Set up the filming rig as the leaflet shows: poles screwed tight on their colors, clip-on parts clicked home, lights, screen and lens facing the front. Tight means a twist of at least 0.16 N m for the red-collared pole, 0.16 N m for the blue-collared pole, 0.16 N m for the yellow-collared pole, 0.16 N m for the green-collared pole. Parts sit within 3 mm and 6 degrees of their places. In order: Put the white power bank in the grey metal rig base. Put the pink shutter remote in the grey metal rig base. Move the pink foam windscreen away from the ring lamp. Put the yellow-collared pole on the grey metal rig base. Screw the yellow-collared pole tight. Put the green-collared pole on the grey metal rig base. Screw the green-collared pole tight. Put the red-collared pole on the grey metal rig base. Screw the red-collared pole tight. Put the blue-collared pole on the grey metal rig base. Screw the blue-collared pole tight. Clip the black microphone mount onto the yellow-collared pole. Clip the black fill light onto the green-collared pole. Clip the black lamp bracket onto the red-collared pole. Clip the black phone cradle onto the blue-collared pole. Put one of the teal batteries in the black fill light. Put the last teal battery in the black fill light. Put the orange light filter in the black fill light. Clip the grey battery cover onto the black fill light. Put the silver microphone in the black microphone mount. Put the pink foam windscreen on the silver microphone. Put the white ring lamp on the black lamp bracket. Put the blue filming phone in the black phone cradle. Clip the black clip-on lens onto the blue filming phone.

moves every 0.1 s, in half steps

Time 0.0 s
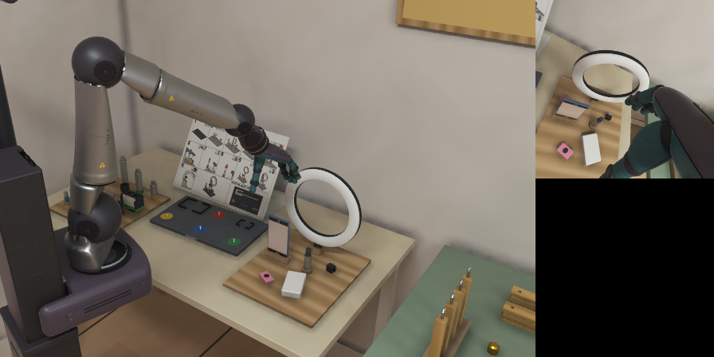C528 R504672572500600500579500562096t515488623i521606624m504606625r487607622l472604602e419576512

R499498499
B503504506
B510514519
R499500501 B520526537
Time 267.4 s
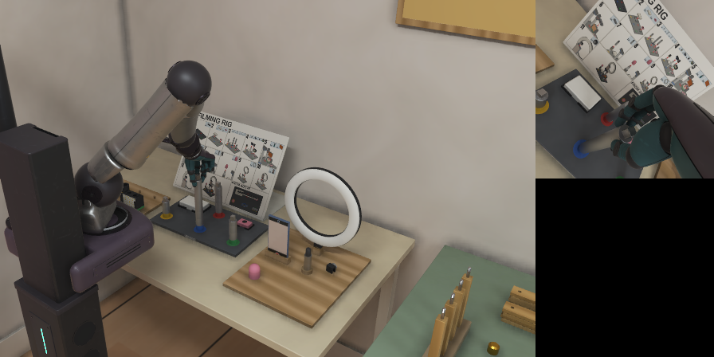C528 R447708639500600500531500595017t516530624i524561625m506563625r490540561l479540555e457597548

R500498500500544500500t501520494m500490496l500500498
R502498499500580500500t502522493i499493498m500489496r500501497l500501498
R500498500500612500500t501518494i499494498m500490496l500501498e498506584
R502498499502632499500t502520493i498493497m500489495
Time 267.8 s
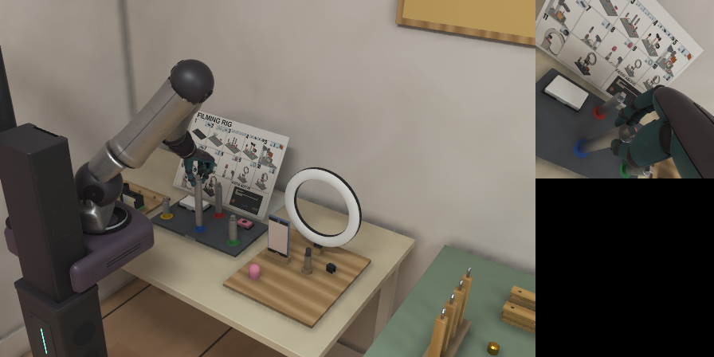C528 R448708639499600499564501577017t516531625i524561625m506563626r490540558l479541552e458598554

R502498499499642498500t501521493i498492497m500488495r500501499l500501499
R501498497499648498500l500501499e484524634
R501498497497650499500m500489496r499501499
R500498496497650499500
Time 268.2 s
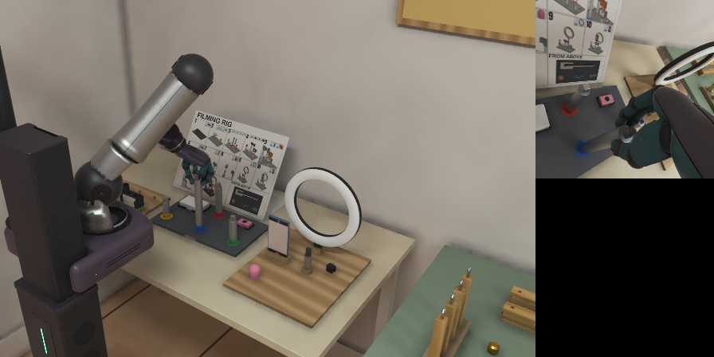C528 R448708640499600501600501501017t515531625i523561625m506563625r490541557l478542551e456602576

R499498494497648499500
R499498494497648499500t502522493r500502499e502550573
R497498495497650499500
R497498495498648501500
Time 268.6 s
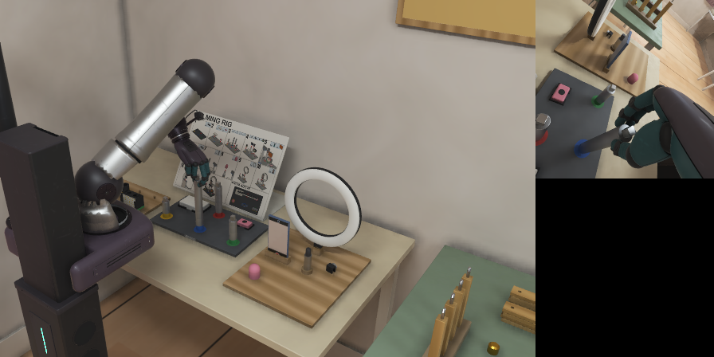C528 R448708639500600501564501423017t516531625i524561625m507564626r490543556l478542551e456609589

R497498495498618501500
R497498495498568501500t501520493
R495498496498528501500t500510497i499496499m500494498
Rt499500500i500501500m500501500
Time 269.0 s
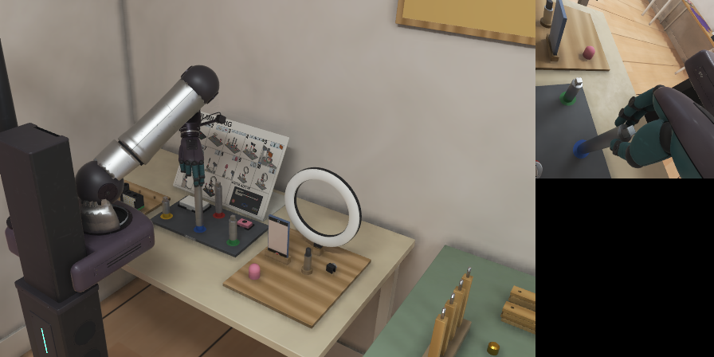C528 R448708639500600500517500401017t517530625i524562625m507563626r490543556l478542551e457613592

R496498497t499498500i500502500m500503500
Rt499496500i500504500m500505500
Ri500504500
Rm500503500
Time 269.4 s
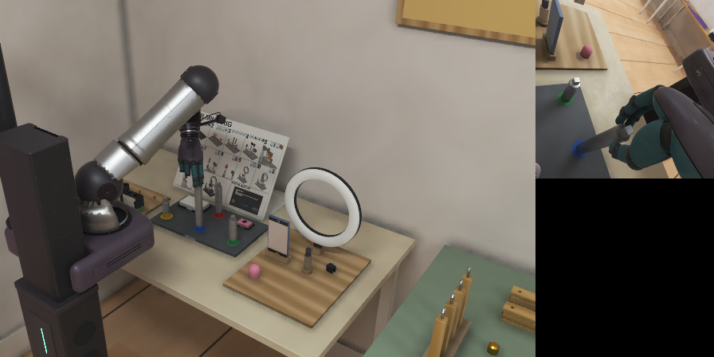C528 R448707639500600500516500401026t517526625i524566625m507568626r490543556l478542551e457613592

Rt499499500i500501500m500501500r500499502l500499501
R501498497r500498506l501498505
R501498497500468500500m499499499r500499504l500499504
R501500497500420500500r500497504l500499503
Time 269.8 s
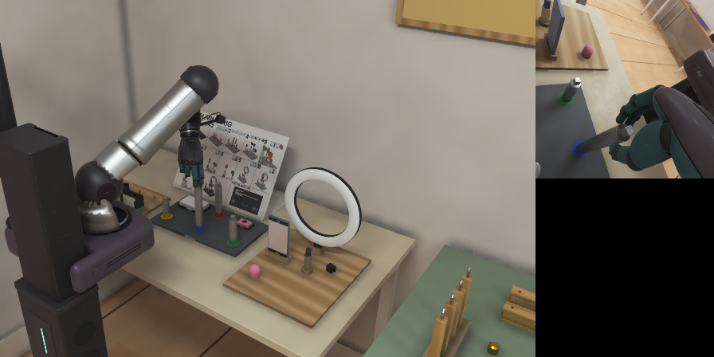C528 R448708639500600500520500402027t516526625i524567625m507569626r490541560l478540555e457613592

R499500498502380499500r500498504l501498503
R499500498502360499500e492462466
R500498500500354500500l501499502
R502498499500352500500t499500499r500500502l500500501
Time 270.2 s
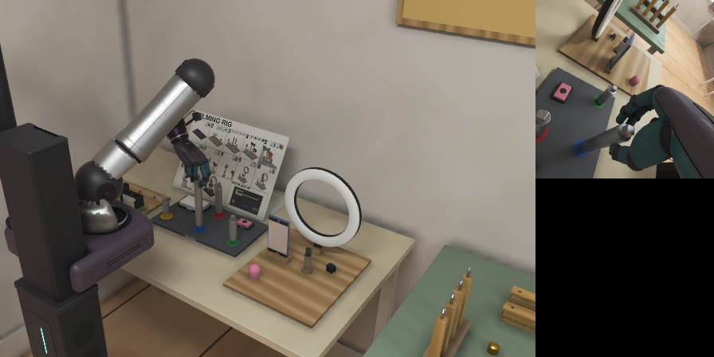C528 R448708639500600500582500443027t516526625i524567625m506568625r490539564l479538558e455607587

R500498500500350500500
R499498498502350499500r500501501l500501501e509460392
R496498497502350499500r500501501
R495498496502352499500l500501501e520482364
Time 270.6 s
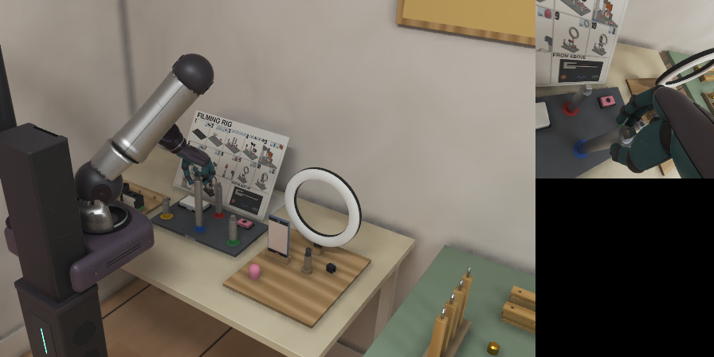C528 R448708640500600499596501528027t515526624i524567625m506568625r490540566l479539559e457600570

R495498496502360499500t500510500i500496500m500490500
R497498495502372499500
R500498496503386501500t500504500i500496500m500495500e504498408
R501496497503420501500t499498499i500495500m500502499
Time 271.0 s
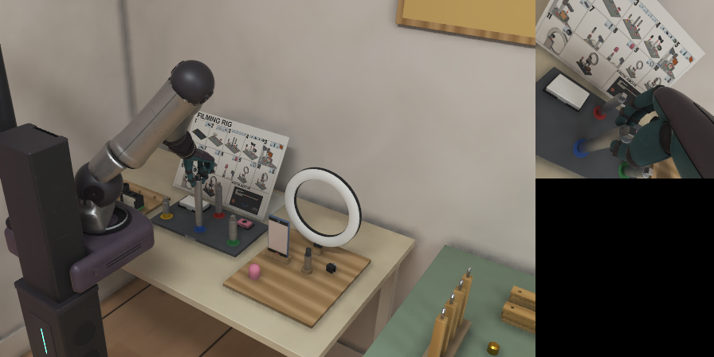C528 R447708639501600499548501588019t516529625i524563625m506564626r490540566l478539559e458598551

R502498499503462501500
R500498500501522502500t499504499i499500500m500496499
R500498500501572502500t500512497i499497498m500492498r500500498l501500499e509510540
R500498500501608502500t501514497i499496498r500500497l501500497
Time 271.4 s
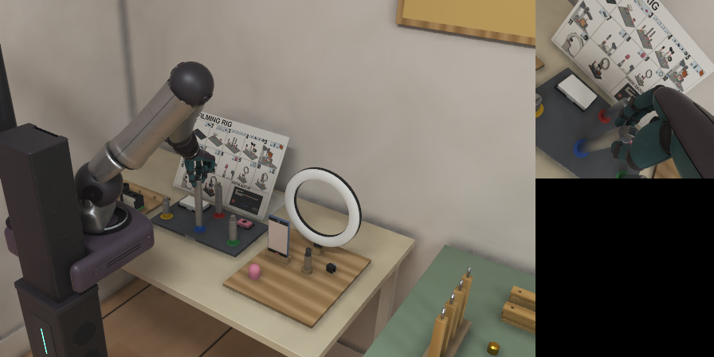C528 R448708639500600499541501591020t515529624i524562626m506564625r490540566l478539559e458598550

R500498500502630499500t502514497i499494498m500492497
R502498499501642497500t502516496i499494498m500491497r500500497l501500497e485510632
R501498497499648498500t502517495i499493498m500490496r500500497
R501498497499650498500t502520494i499492498m499489496r500500497l500500498
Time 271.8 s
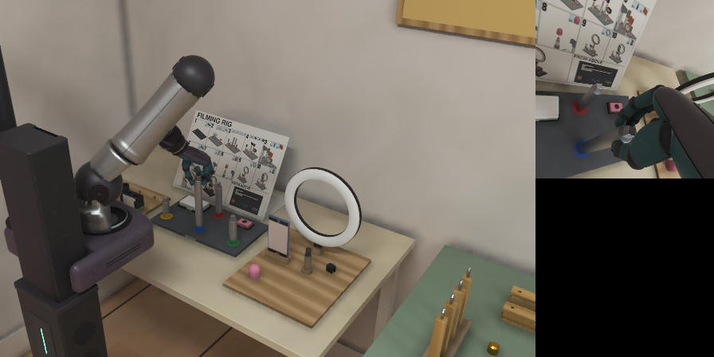C528 R448708639499600501596501528017t515530624i524561625m506563625r490540562l479539555e457600569

R500498496497650499500r500500497l500500498e489542614
R498498496497650499500t503521493l500500498
R497498495497650499500i498492497m500489495r500501497l500501498
R497498495497650499500
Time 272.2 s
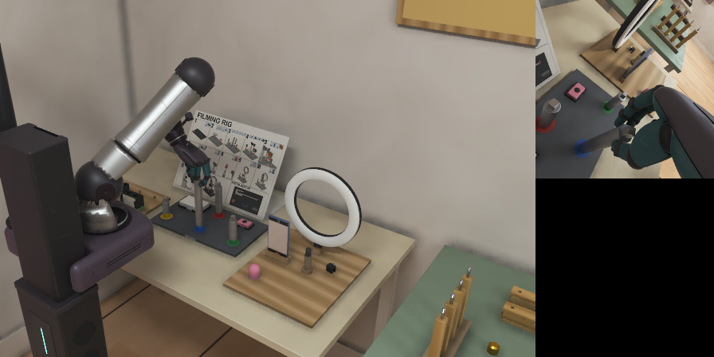C528 R448708639500600501582501443017t515530624i524561625m506563626r490540559l479540553e456607587

R497498495498648501500
R498498496498624501500t501520493r499501499l500501499
R498498496498578501500e516526510
Rt500511497i499495499m500494498r500500499
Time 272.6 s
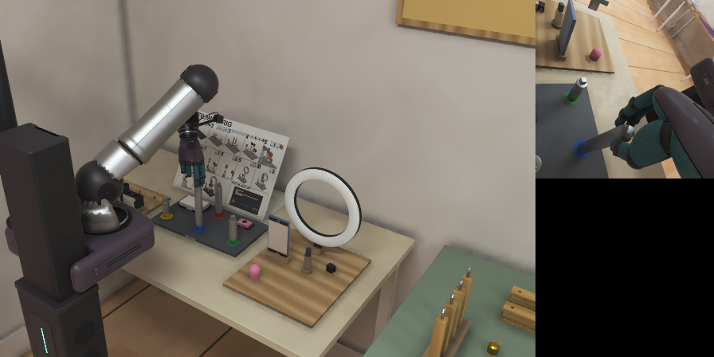C528 R448708639500600500521500402017t517530624i524562625m506563625r490541557l478541552e457613592

R496498497500510500500t500501500i500499500m500499500r501499500l500499501
Rt500498500i500502500m500502500
Rt500496500i500504500m500504500
R499498498
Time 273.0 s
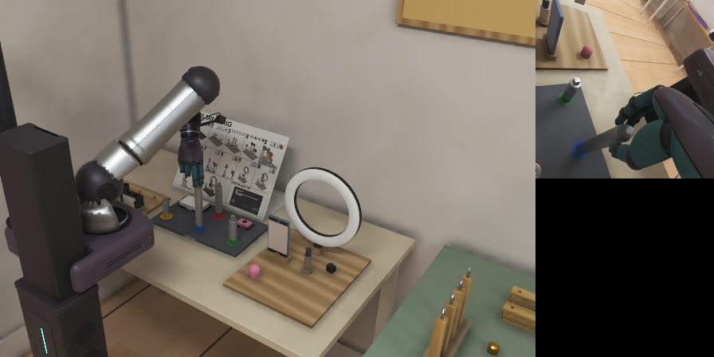C528 R448708639500600500516500401022t517527625i524565625m506565626r491541557l478540552e458614592

Ri500502500m500503500
Rt499500500i500501500r500500502l501500502
Rt499500500i500501500r499500504l500500503
R501498497500478500500i500501500r500499504l500499503
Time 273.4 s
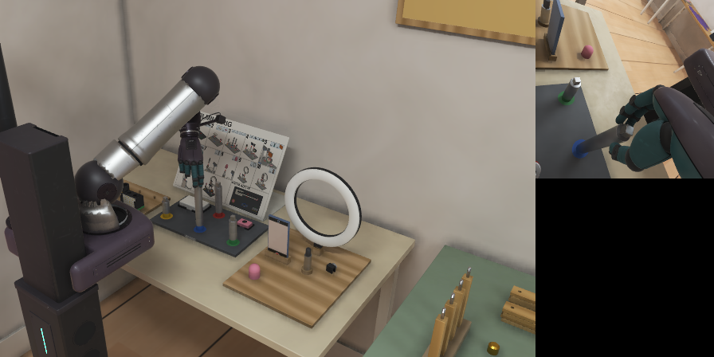C528 R448708639500600500517500401026t516526625i524567626m506568626r490540560l478540555e458614592

R501500497500432500500t499500500r499500505l500500502
R499500498501388502500r500500504l500500502
R499498498500362500500t499500500r500501503
R499498498500354500500r500500502l500500502
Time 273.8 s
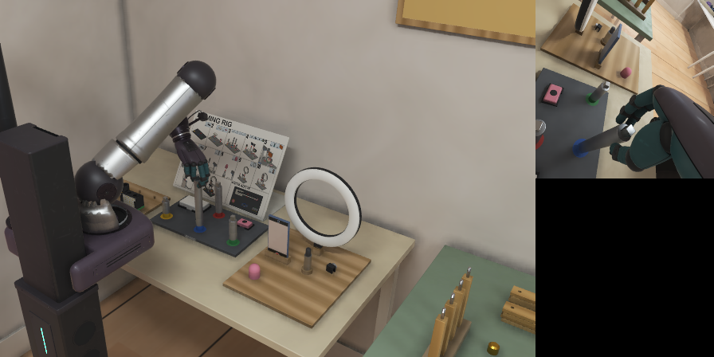C528 R448708639499600500572500431027t515526625i524567625m506568626r490540565l478540557e456610589

R500498500500352500500r500500502e499456433
R500498500500350500500
R499498498502350499500l501500501e514462396
R496498497502352499500
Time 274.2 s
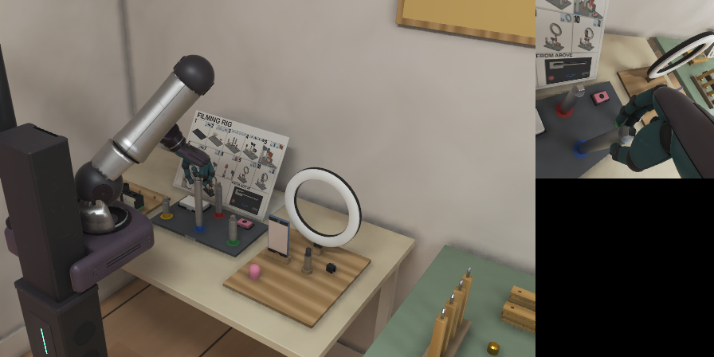C528 R448708640500600499599501513027t515526625i524567626m506568626r490540566l478540559e456602576

R496498497502352499500
R496498497502358499500t500506500i500495500m500494500l500499501e520490364
R497498495503368501500
R497498495501382502500i500494500m500494500
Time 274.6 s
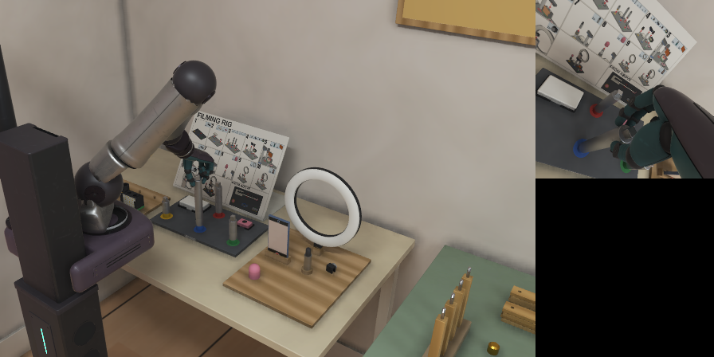C528 R447708639500600499557501582020t516529625i524563626m506564626r490540566l479539560e459599555

R500496496503414501500t499502499m500498499e500498435
R500496500503452501500t500509497i499496498m500494497r500500499l500500499
Rt500516495i498493497m500491496r500500497l501500497
R500498500t500517495m500490496
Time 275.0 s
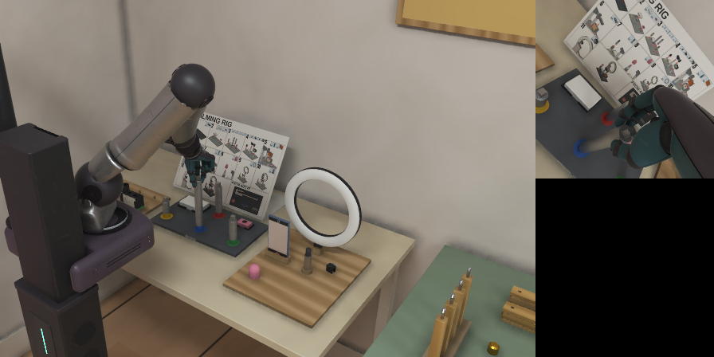C528 R447708639500600499531501595017t516530624i523561625m506563626r490540564l479539558e459599547

Rt500514496i499495499m500492497r500500497l501501497
Rr500500497l501501497
Rr500500497
Rr500500497l500500498
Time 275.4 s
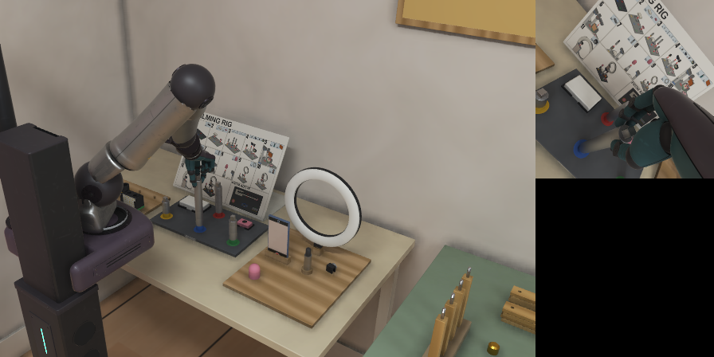C528 R447708639500600499531501595017t516530624i523561625m506563626r491540560l479540554e459599547

hold
Rr500500497l500500498
R500496500
hold
Rt499515496r499501499l500501499
R500496500t499517495i499494498m499491496
Rt500519494i499493498m499490496
Rt500520493i499492497r500501499l500501499
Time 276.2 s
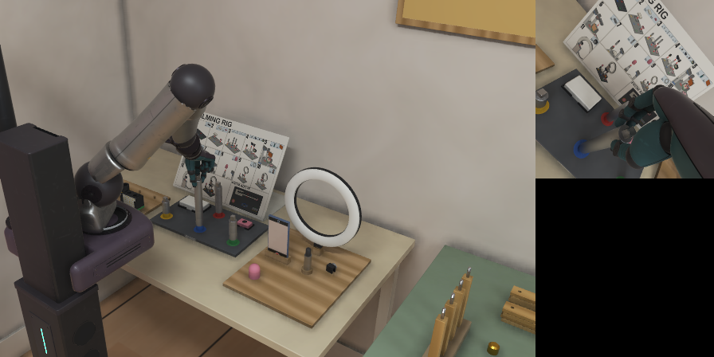C528 R447708639500600499531501595017t516530624i524561625m505563626r490541557l478541551e459599547

hold
R500496500500510500500r500501499
R500496500500544500500r500502499
R502496499502580499500e502504548
R502496499502612499500
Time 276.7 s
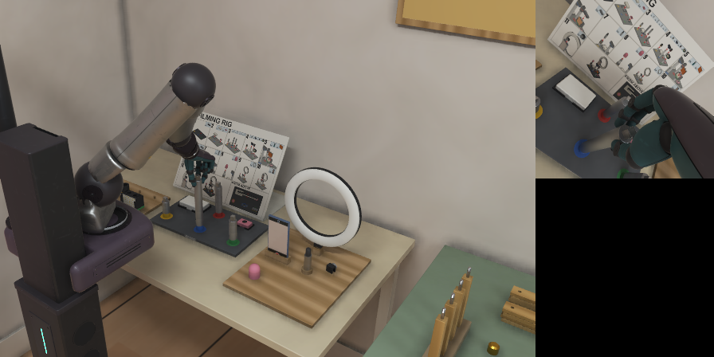C528 R447708639499600499550501586016t516530624i524561625m505563626r490543556l478542551e459599550

R502496499501632497500
R502496499499642498500e481512634
R502496499499648498500
R501496497499650498500
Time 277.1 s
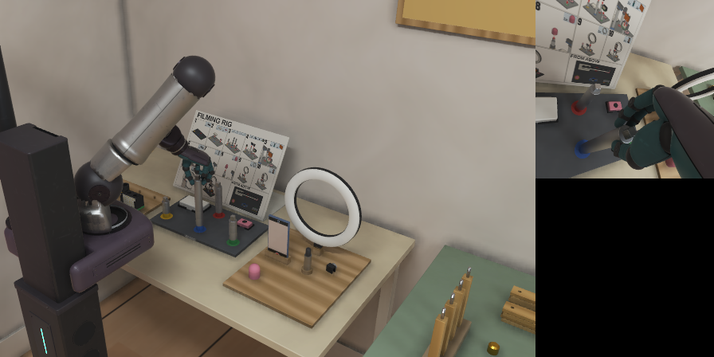C528 R448708640499600501597501524016t515530624i524560625m505563626r490543556l478542551e457601571

R500496496497650499500e489540609
R499496494497650499500i499495498m500489495
R499496494497648499500
R497496495496648500500
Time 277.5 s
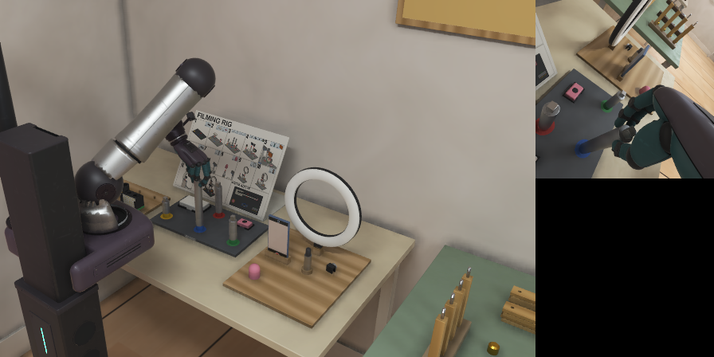C528 R448708640499600501586501448016t514531624i524560625m505563626r490543556l478542551e456608587

R497496495496648502500
R495496496498618501500e518536518
R495494496498570501500t501518494i498493498m500489495
Rt500509498i499497499m500495498
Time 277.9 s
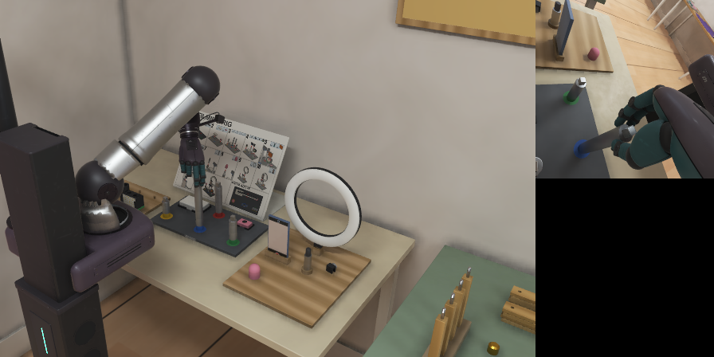C528 R448708639500600500519500402017t516531624i524561625m506563626r490543556l478542551e458614592

Rt499500500i500500499m500501500
R496496497t499498500i500502500m500502500
Rt499496500i500504500m500504500
hold
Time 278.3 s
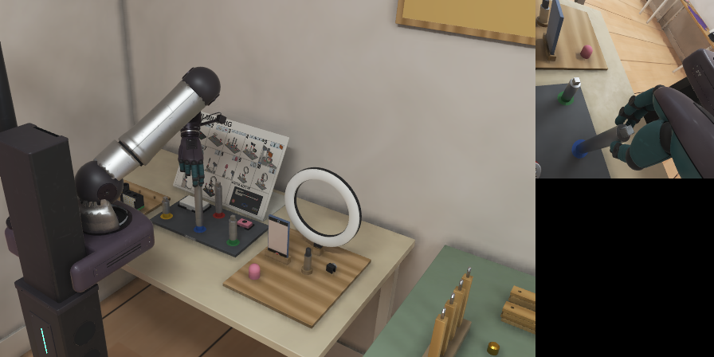C528 R448707639500600500516500401023t516528624i524565625m506566626r490543556l478542551e458614592

hold
Rm500501500
Rr500499502l500499501
R501500497502468499500i500501501r500498506l500498505
R501500497502422499500r500498505
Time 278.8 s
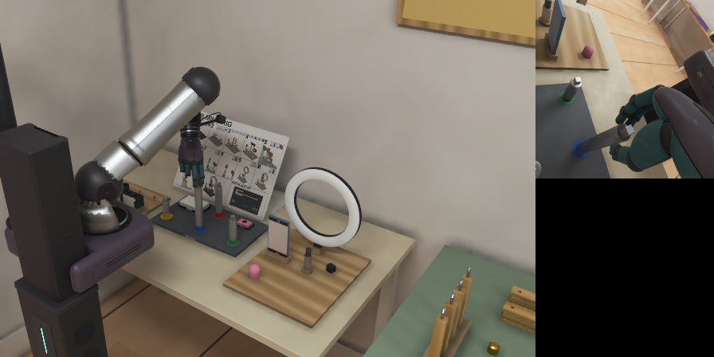C528 R448708639500600500520500402027t515526624i524567625m506568626r490542558l478540552e458614592

R499500498500380500500r500497504
R499498498500360500500r500498503l501499503
R499498498500352500500r500499503l501499503
R499498498502352499500i499501500e502456429
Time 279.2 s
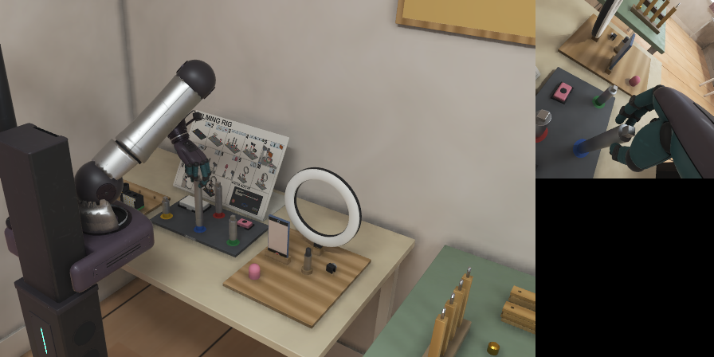C528 R448708639499600500582501443027t515526624i524567626m506568626r490539563l479539557e456608587

R499498498502352499500l500500502
R499498498502352499500r500501501
R497498499500352500500r500501501e516468377
R496498497500352500500t500502500i500497500m500498500r500501501
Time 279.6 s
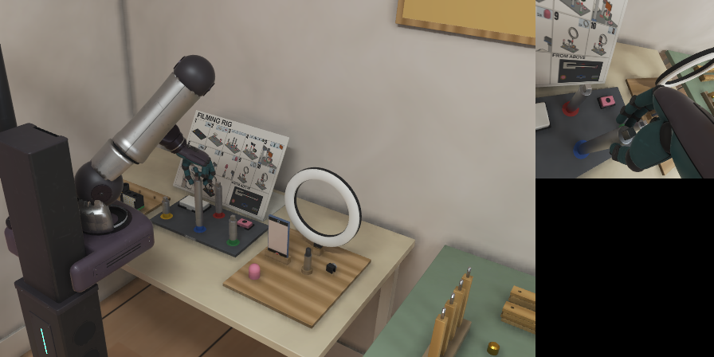C528 R448708640499600499596501528027t515526624i523568626m506568626r490540565l478539559e457601570

R496498497502358499500t500505500i500493500m500494500e521494366
R497498495503370501500r500500501
R498498496503386501500t499500499i500493499m500494499
R501496497503422501500t499503499i500497499m500497499e501498441
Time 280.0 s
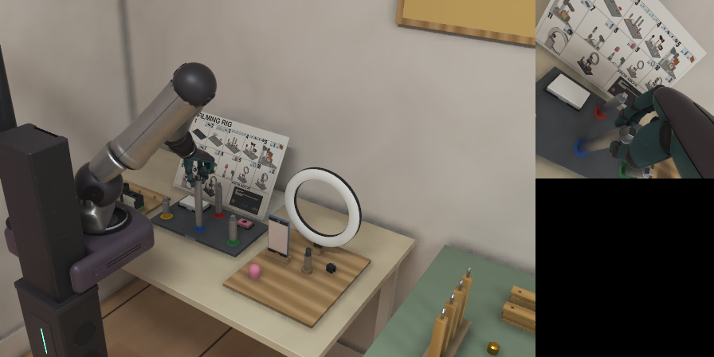C528 R447708639500600498555501584020t516528625i523562626m506564626r490540566l478539559e459599550

R500496500504462500500t500511497i499494498m500495497r500500498l500501499
R499496498503520501500t501519495i499492497m500492496r500500497l501500497
R500498500503568501500t501521494i499490497m500491496l501501497
R500496500501604502500m500490496r500500497
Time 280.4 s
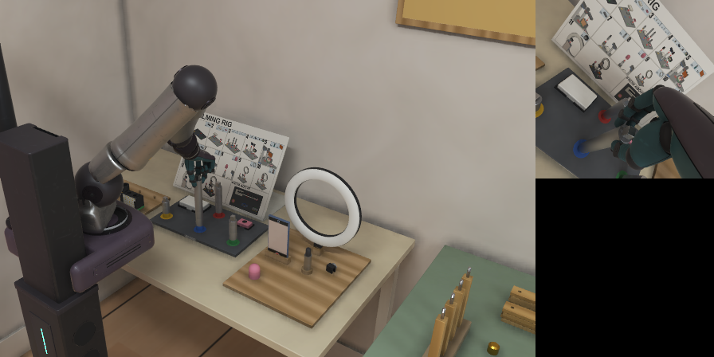C528 R448708639500600499546501589017t515530624i524561625m506563625r490540563l479539557e460600549

R500496500502626499500i498490497r500500497l501501498e489502609
R502496499499640498500r500500497l500500498
R502496499499648498500r500500497l500500498
R501496497499650498500t504520493r500500497l500500498e482530631
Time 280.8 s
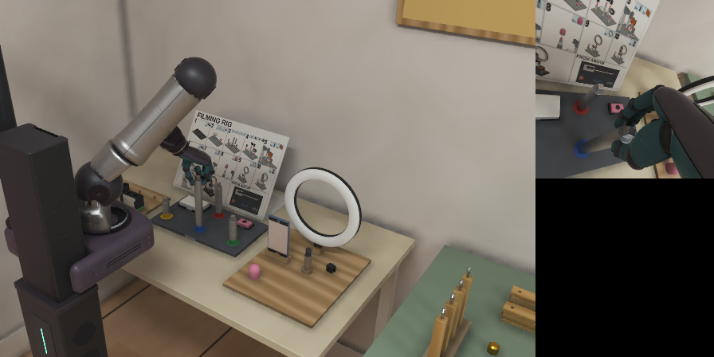C528 R448708640499600500595501530017t514530624i524560625m506563625r491540560l479540554e458601569

R498496496499650498500
R498496496497650499500r500501498l500501498
R498496496497650499500
R498496496497650499500e506548560
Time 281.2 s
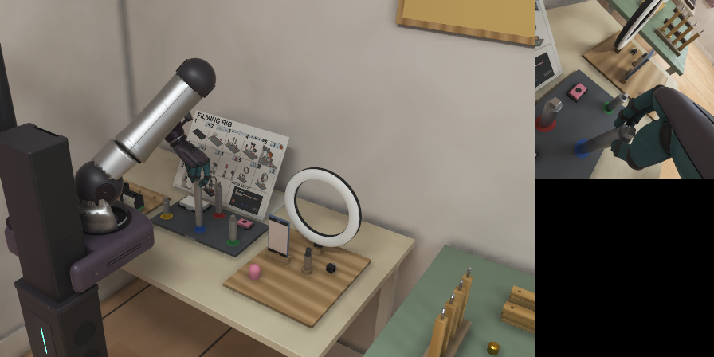C528 R448708639500600501584501445017t515530624i524560626m506563626r491541558l479541552e456607586

R498496496498650501500i498490496r499501499l500501499
R496496497498632501500
R496496497498586501500
Rt501512497i499493498m500494498
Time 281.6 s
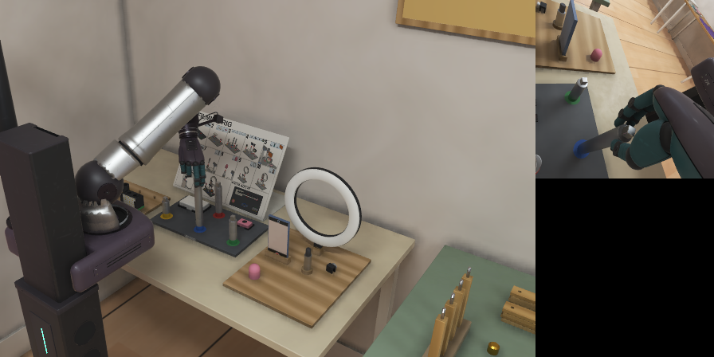C528 R448708639500600500521500402017t516530624i524561626m506563626r490541557l478542551e458614592

Rt500502500i500499500m500499500
Rt499498500i500501500m500502500
Rt499496500i499503500m500504500
R499498498t499496499i499504499m500504499
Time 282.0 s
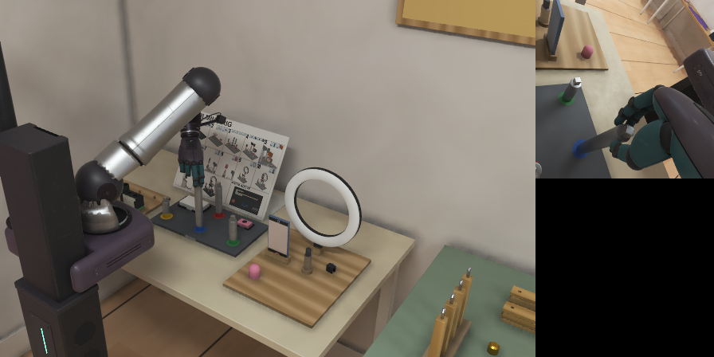C528 R448708639500600500516500401022t516528624i525564626m506565626r490541557l478542551e458614592

Rt500497500
Rt500499500i500502500
Ri500503500r500499502l500499501
R501500497500482500500i500502500r501498503l500498504
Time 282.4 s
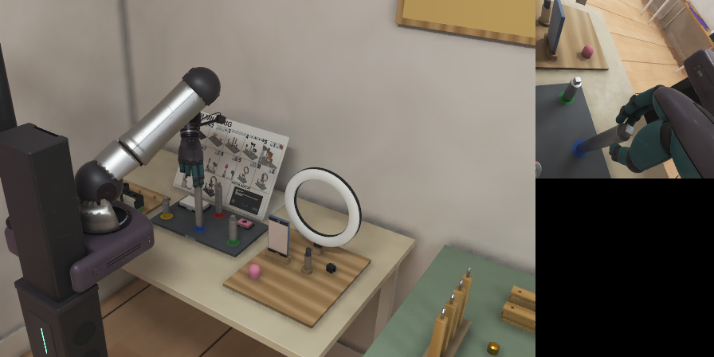C528 R448708639500600500517500401028t516525624i524568625m506568625r490541558l478541552e458614592

R501500497500436500500t499501500i500501500r500499506l500499504
R499498498500392500500r500500504
R499496498500364500500i500499500l501498503
R499496498500354500500r500500502l501498503e494458454
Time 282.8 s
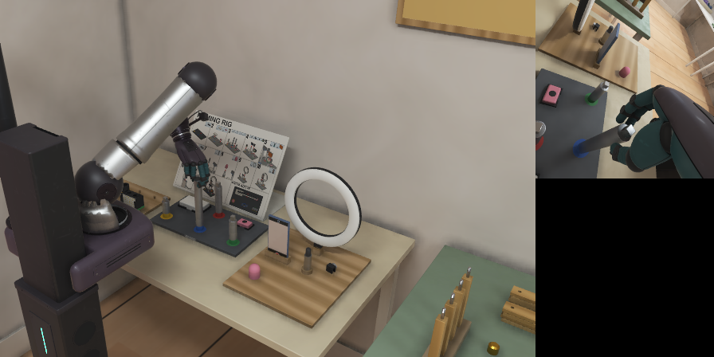C528 R448708639500600500571500429027t515526624i524568625m506568625r490540562l478539557e456610590

R500498500500352500500r500500502l501499503
R500498500502352499500r500500502
R497498499502352499500r500500502e512460397
R496498497502352499500r500500502l500500501
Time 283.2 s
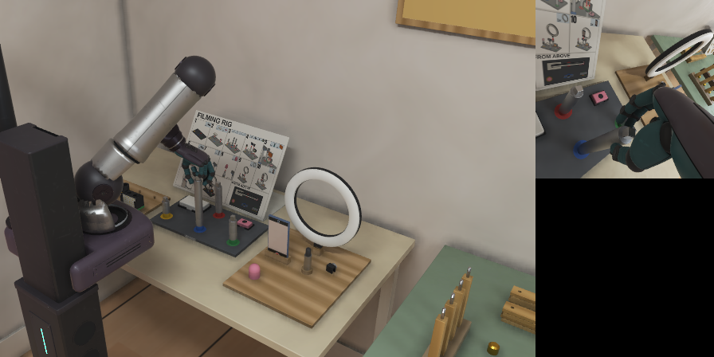C528 R448708640500600500599500510027t515526624i524568625m506568625r490540565l479539559e457603577

R496498497500350500500
R498498496500356500500t500504500i500495500m500495500e521490361
R498498496503368501500
R498498496503380501500t500501500i500495500m500495500
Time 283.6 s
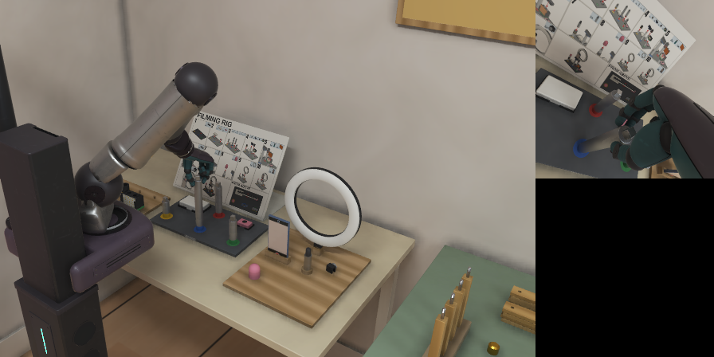C528 R448708640500600498559501581021t516528624i524563625m506564625r490540566l479539560e460600555

R501496497503410501500t500498500i500495500m500499500
R501496497503448501500t500505499i499498499m500498499e499498462
Rt501513497i499495498m500494498r500500498l500501498
R500498500t501518495i498493497m499492497r500500497l501500497
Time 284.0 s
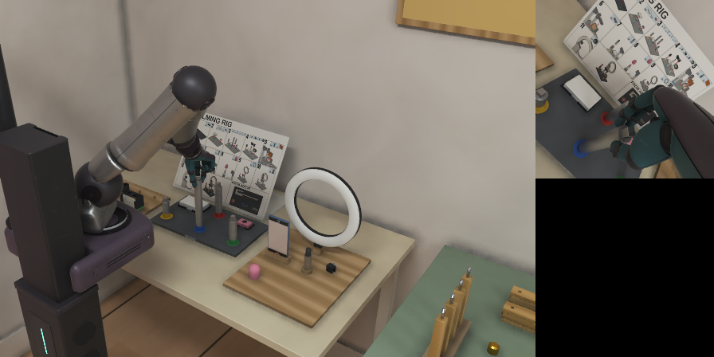C528 R448708639500600499531501595018t516529624i524562625m506563625r490540565l479539558e460600547

Rt500513496i499494498m499493497r500500497l501501497
Rt500513496i499494498r500500497l501501497
Rt500514496i499493498m500493497r500500497
Rt500517495m500492497r500500497l500500498
R499498498500508500500t501520494i499492498m500491497r500500497l500500498
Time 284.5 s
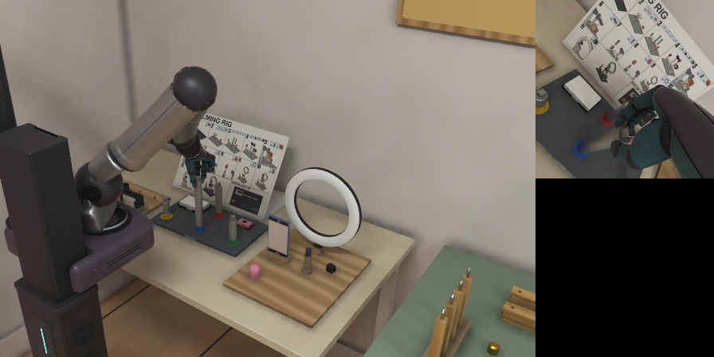C528 R448708639500600499531501595018t516529624i523561625m506563625r490540561l479540555e460600546

R499498498500542500500l500500498
R500498500500578500500i499492497m500491496r500501497l500501498e503504550
R500498500502610499500t501516495i499493497m500492496l500501498
R500498500502628499500t500514496i499494498m500493497
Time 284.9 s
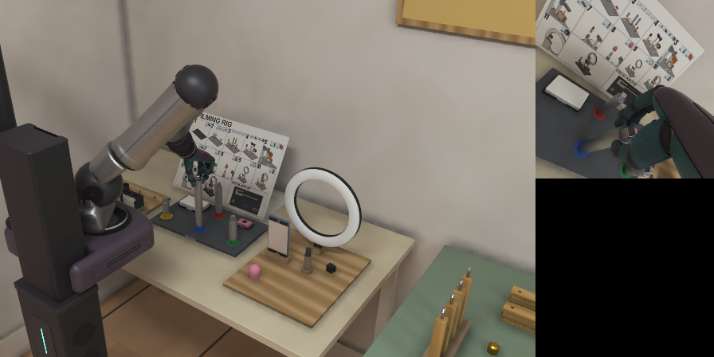C528 R448708639499600499564501577017t515530624i524560625m506563625r490541557l479541552e460601553

R502498499501640497500t501516495m500492497r499501499l500501499e481508634
R501498497499646498500t502519494i498493498m500491496
R501498497497646499500t503520494m500490496r500501499
R498496496497646499500r500502499e488540612
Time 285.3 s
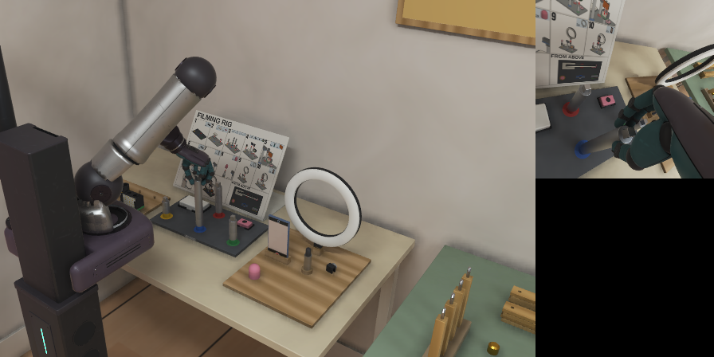C528 R448708640499600501600501504017t514529624i524560625m507563625r490542556l478542551e457603575

R498496496497646499500m499490496
R497498495497646499500
R497498495497646499500
R497498495498646501500
